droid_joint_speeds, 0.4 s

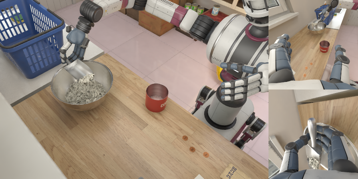R joints 146 75 58 88 91 57 12, 678 -536 167, 68 0 -73, -73 -1 -68, 9, tips 0 -14 144, 23 14 146, 0 12 147, -23 12 146. L joints 144 63 89 142 85 32 -55, 441 37 318, 50 -81 -29, -86 -47 -19, 126, tips 0 76 145, 23 -74 147, 0 -74 147, -23 -74 147. Torso joints 143. Camera 981 172 800, -47 -46 -75, -71 70 1

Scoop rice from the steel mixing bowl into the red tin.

[0.00, 0.01, 0.05, 0.11, 0.24, 0.02, -0.33, 1.00, 0.000, 0.000, 0.000, 0.000, 0.000, 0.000, 0.000, 0.000, 0.000, 0.000, 0.000, 0.000, 0.03, 0.11, -0.01, 0.01, 0.05, 0.06, -0.05, 0.00, 0.000, 0.000, 0.000, 0.000, 0.000, 0.000, 0.000, 0.000, 0.000, 0.000, 0.000, 0.000, 0.000]
